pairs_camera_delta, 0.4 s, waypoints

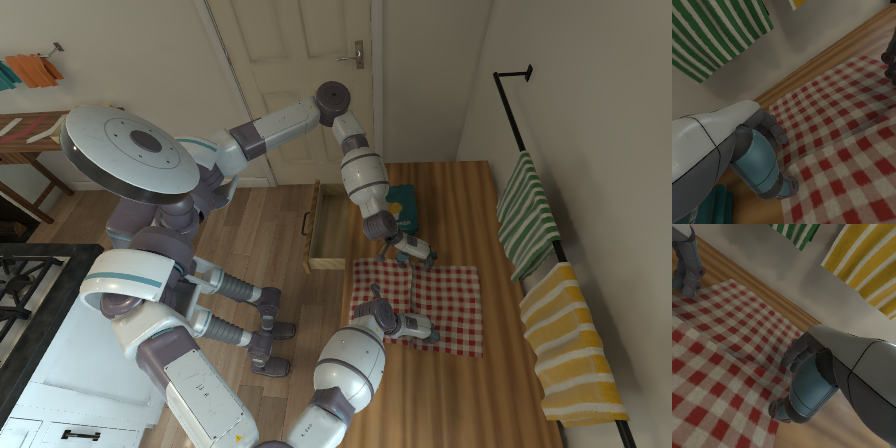R 245 354 1039, 13 57 81, 99 -1 -15, 64, tips 22 16 153, 30 100 155, 5 101 155. L 284 148 1174, 15 58 80, -99 2 17, 64, tips 21 -16 153, 30 -100 155, 5 -100 154. Base. Camera 1886, -12 -58 -81

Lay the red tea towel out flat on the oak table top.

R: position x=+4 y=+3 z=+7 grip=-5 thumb thumb_x=+0 thumb_y=+4 thumb_z=+0 index index_x=+0 index_y=-3 index_z=+0 middle middle_x=+0 middle_y=-2 middle_z=+0 | L: position x=+2 y=+7 z=+7 grip=-1 thumb thumb_x=+0 thumb_y=+0 thumb_z=+0 index index_x=+0 index_y=+0 index_z=+0 middle middle_x=+0 middle_y=+0 middle_z=+0 | base forward=+0 left=+0 turn_left=+0.0
